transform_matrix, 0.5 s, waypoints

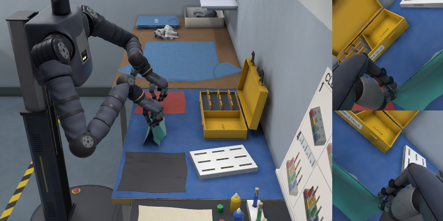R 408 -85 108, 0 0 -100, 99 13 0, 0, tips 15 32 124, 25 46 124, 6 47 125, -10 43 56, -22 42 51. L 410 123 107, 0 0 -100, -99 14 0, 0, tips 15 -32 124, 23 -46 124, 6 -44 124, -10 -43 56, -22 -42 51. Base. Camera 583 -1496 946, -8 87 -48, 100 8 -1
right matrix: -0.132 0.991 0.000 0.408 0.991 0.132 0.002 -0.085 0.001 0.000 -1.000 0.108; gripper: 0.000; thumb: 0.015 0.032 0.124; index: 0.025 0.046 0.124; middle: 0.006 0.047 0.125; ring: -0.010 0.043 0.056; little: -0.022 0.042 0.051
left matrix: -0.138 -0.990 0.002 0.410 -0.990 0.138 0.000 0.123 0.000 -0.002 -1.000 0.107; gripper: 0.000; thumb: 0.015 -0.032 0.124; index: 0.023 -0.046 0.124; middle: 0.006 -0.044 0.124; ring: -0.010 -0.043 0.056; little: -0.022 -0.042 0.051
base: 0.000 0.000 0.000

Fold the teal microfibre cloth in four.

right matrix: -0.133 0.991 -0.001 0.409 0.991 0.133 -0.001 -0.086 -0.001 -0.001 -1.000 0.134; thumb: 0.019 0.065 0.110; index: 0.018 0.033 0.118; middle: 0.005 0.033 0.116; ring: -0.011 0.042 0.056
left matrix: -0.138 -0.990 -0.001 0.411 -0.990 0.138 0.003 0.125 -0.003 0.001 -1.000 0.132; thumb: 0.019 -0.063 0.111; index: 0.018 -0.033 0.118; middle: 0.004 -0.033 0.116; little: -0.021 -0.041 0.051
